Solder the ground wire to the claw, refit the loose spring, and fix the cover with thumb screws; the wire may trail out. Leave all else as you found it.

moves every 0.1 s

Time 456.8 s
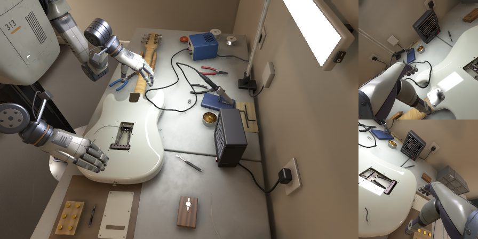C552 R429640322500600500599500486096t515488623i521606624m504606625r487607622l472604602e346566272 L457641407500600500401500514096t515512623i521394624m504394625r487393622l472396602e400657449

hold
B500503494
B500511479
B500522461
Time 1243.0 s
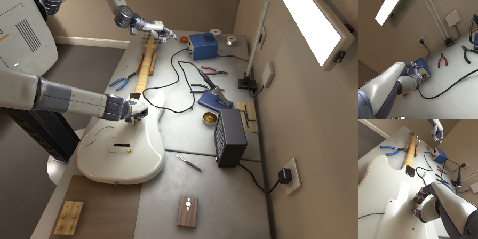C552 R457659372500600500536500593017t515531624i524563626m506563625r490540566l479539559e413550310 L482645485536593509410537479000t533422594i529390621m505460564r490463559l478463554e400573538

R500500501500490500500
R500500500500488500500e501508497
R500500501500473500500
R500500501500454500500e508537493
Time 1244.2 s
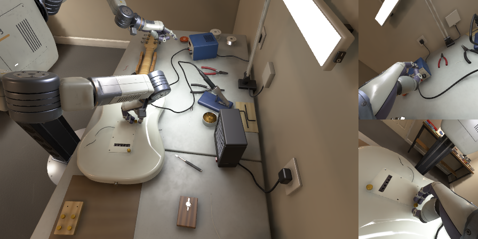C552 R458659372501600500401501515017t515531624i524563626m506563625r490540566l479539559e425578327 L482645485536593509410537479000t533422594i529390621m505460564r490463559l478463554e400573538

R500500501499435501500e503532520
R500500502500438500500e500528511
R500500502500456500500e499519505
R500499502499478500500
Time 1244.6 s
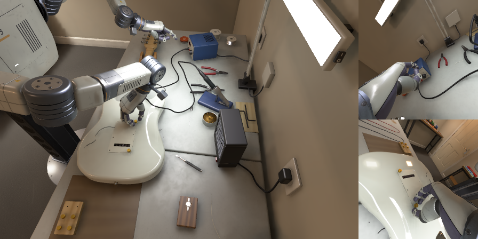C552 R458659372500600500418500443017t515531624i524563626m506563625r490540566l479539559e426588332 L482645485536593509410537479000t533422594i529390621m505460564r490463559l478463554e400573538

hold
hold
hold
hold
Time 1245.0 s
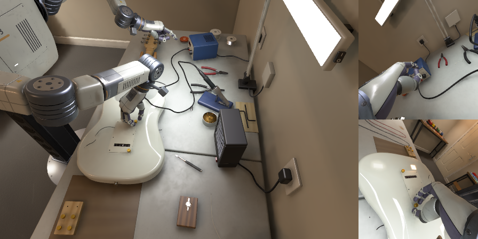C552 R458659372500600499421500439017t515531624i524563626m506563625r490540566l479539559e426589333 L482645485536593509410537479000t533422594i529390621m505460564r490463559l478463554e400573538

hold
R499500501
hold
hold
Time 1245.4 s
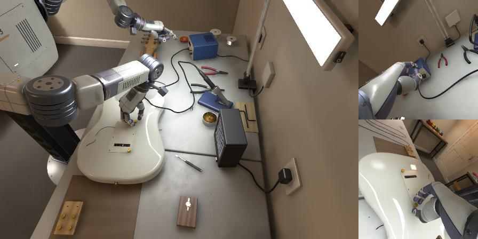C552 R457659372500600499421500439017t515531624i524563626m506563625r490540566l479539559e426589333 L482645485536593509410537479000t533422594i529390621m505460564r490463559l478463554e400573538

hold
Re500496500
Re502486504
Re503475508
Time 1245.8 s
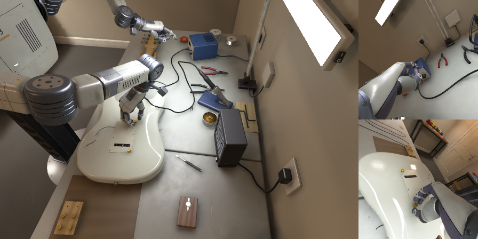C552 R457659372500600499421500439017t515531624i524563626m506563625r490540566l479539559e426587333 L482645485536593509410537479000t533422594i529390621m505460564r490463559l478463554e400573538

R500500500e503470510
Re502471511
R500500500501500500500t500503500i499496500m500497500e501472513
R500500499501501500500t500504500i500494500m500496500
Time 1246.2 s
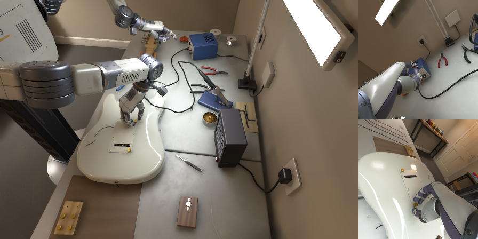C552 R457659372500600500421500439016t515531624i524562626m506562625r490540566l479539559e427578337 L482645485536593509410537479000t533422594i529390621m505460564r490463559l478463554e400573538

R501500499500502500500t500504500i500494499m500496500
R500501500500503500500t500504500i500494499m500496500e500507496
Rt500503500i500495500m500496500e500509495
R500500500500502500500t500504500i499500500m500495500
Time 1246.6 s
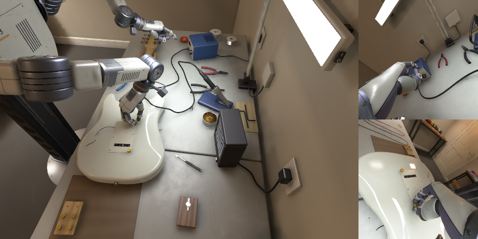C552 R457659372500600500419500441006t515536624i524557626m506557625r490540566l479539559e427576338 L482645485536593509410537479000t533422594i529390621m505460564r490463559l478463554e400573538

R500500500500504500500t500499500m500495500e500500500
R500500500500521500500t501504499i499497499m500499499e499502495
R501500500500542500500t501508497i499493498m500499498r500500498l500500498
R501500499500558500500t501510497i499492498m500498498r500500497l501500497
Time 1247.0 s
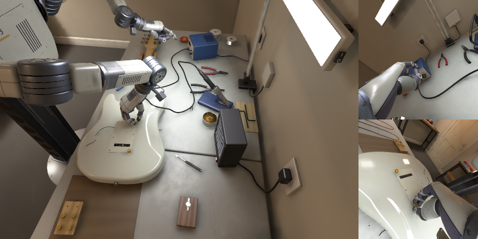C552 R457659372501600499407500462004t514537624i524556626m506555625r490540565l479539559e427577336 L482645485536593509410537479000t533422594i529390621m505460564r490463559l478463554e400573538

R500500499501563500500r500500497
R499500499501563500500t502508498m500497499r500500497l501501497e490502456
R499500499501564500500t503509497r500500497
R499500500500564500500t504510497r500500497l500500498
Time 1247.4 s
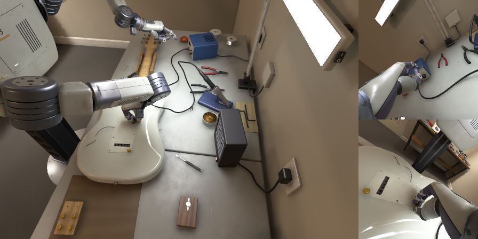C552 R457659372501600500409501542003t513537624i524555626m506555625r490540561l479540555e423579321 L482645485536593509410537479000t533422594i529390621m505460564r490463559l478463554e400573538

R499500500500564500500t504512496i498494498m500496498r500500497l500500498
R499499500501564500500t504512496i498493498l500500498
R499500500501564500500r500501498l500501498e474477457
R499500500501564500500r500501498l500501498
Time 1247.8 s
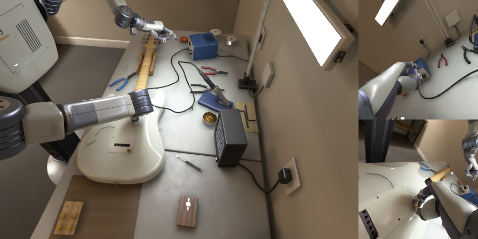C552 R457659372500600499470501595002t514537624i524555626m506554624r490540558l479540553e414575303 L482645484536593509410537479000t533422594i529390621m505460564r490463559l478463554e400573538

R498500501500562500500
R498499501500547499500
R499499501500528499500r499501499l500501499
R499500501500513499500
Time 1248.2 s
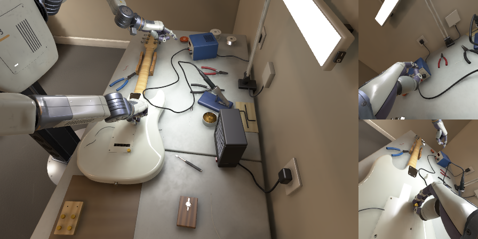C552 R457659372500600500532500595003t513537624i524555626m506554624r490541557l478541551e410560301 L482645485536593509410537479000t533422594i529390621m505460564r490463559l478463554e400573538

R499500501500508500500
R499500501500507500500t505513496r500502499
R499500502500507500500
R499500502500507500500
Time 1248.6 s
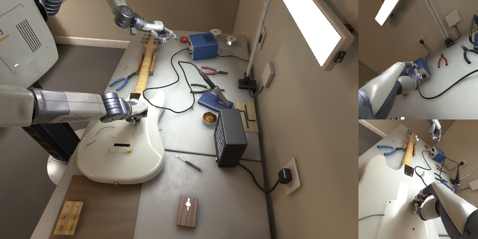C552 R457659372500600500542500591002t513537624i524554626m506554624r490543555l478542551e410556303 L482645485536593509410537479000t533422594i529390621m505460564r490463559l478463554e400573538

R499500501499507500500
R499500501499507500500
R499500502499507500500
R499499502500507500500
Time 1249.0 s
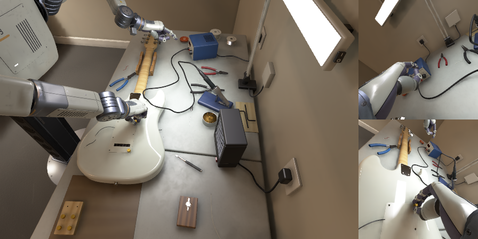C552 R457659372500600500551500586002t514537624i524554626m506554624r490543555l478542551e411552307 L482645485536593509410537479000t533422594i529390621m505460564r490463559l478463554e400573538

R499499503501507500500
R499499503500507500500
R500499502500507499500e503493511
R500499503499507499500e501495506
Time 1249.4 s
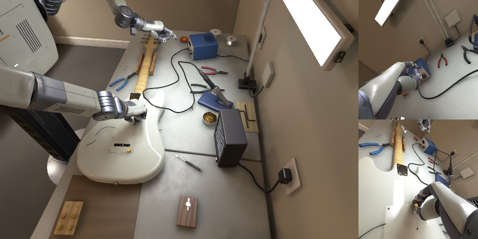C552 R457659372500600501560499580003t513536624i524554626m506554624r490543555l478542551e412548311 L482645484536593509410537479000t533422594i529390621m505460564r490463559l478463554e400573538

R499500502499510500500
R499500502499526500500e499506494
R499500502499545501500
R499500502499558501500t506514495m499498499
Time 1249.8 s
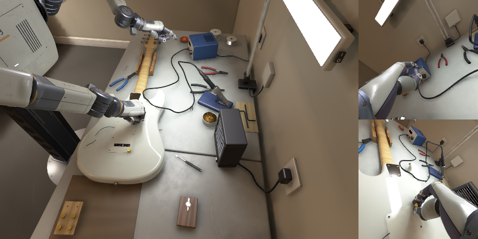C552 R457659372501600501581499558003t514536624i524554626m506554624r490543555l478542551e412550309 L482645485536593509410537479000t533422594i529390621m505460564r490463559l478463554e400573538

R500500503499563500500e513533501
R500500504500563500500e515552498
R500500503500564500500e517563503
R501500502500564500500
